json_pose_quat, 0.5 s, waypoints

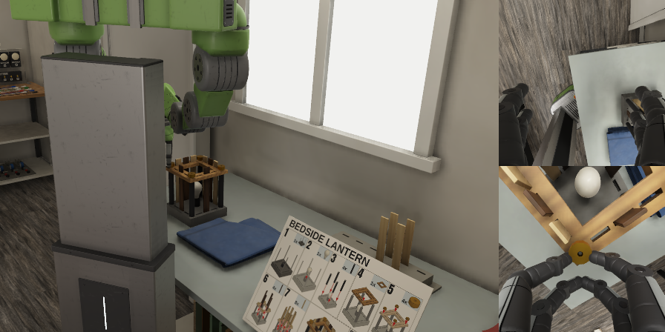R 518 183 204, -1 0 -100, -92 -38 1, 18, tips 17 -18 146, 18 16 145, -18 4 145, -18 -5 145. L 470 424 340, 0 -1 -100, 75 -66 0, 126, tips 18 74 147, 18 -74 147, -18 -74 147, -18 74 147. Base. Camera -1038 -603 826, 90 26 -34, 29 -96 4
{"right": {"position": [0.518, 0.183, 0.204], "rotation": [0.001, 0.831, -0.556, -0.005], "gripper": 0.018, "thumb": [0.017, -0.018, 0.146], "index": [0.018, 0.016, 0.145], "middle": [-0.018, 0.004, 0.145], "ring": [-0.018, -0.005, 0.145]}, "left": {"position": [0.470, 0.424, 0.340], "rotation": [0.003, 0.911, 0.413, -0.003], "gripper": 0.126, "thumb": [0.018, 0.074, 0.147], "index": [0.018, -0.074, 0.147], "middle": [-0.018, -0.074, 0.147], "ring": [-0.018, 0.074, 0.147]}, "base": [0.000, 0.000, 0.000]}

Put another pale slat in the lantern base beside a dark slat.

{"right": {"position": [0.519, 0.181, 0.205], "rotation": [0.002, 0.828, -0.560, -0.001], "gripper": 0.019, "thumb": [0.017, -0.020, 0.146], "index": [0.018, 0.017, 0.146], "middle": [-0.018, 0.005, 0.145], "ring": [-0.018, -0.007, 0.146]}, "left": {"position": [0.470, 0.422, 0.341], "rotation": [0.003, 0.911, 0.413, -0.002]}, "base": [0.000, 0.000, -0.002]}
